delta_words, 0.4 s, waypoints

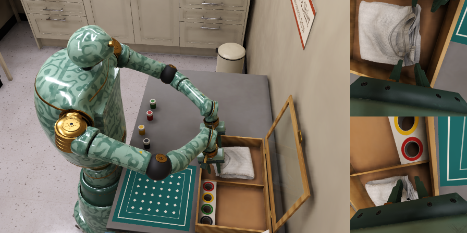R 160 1207 828, 20 98 -8, -97 21 12, 32. L 178 1207 969, 19 95 -23, -97 22 10, 32. Base. Camera 1261, -1 72 69, 100 1 0

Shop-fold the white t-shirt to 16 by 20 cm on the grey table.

R left 33 up 109 near 19 tipaway 7 ccw 2 tipright 7 L left 25 up 109 away 25 tipnear 4 cw 1 tipright 6 B500500500
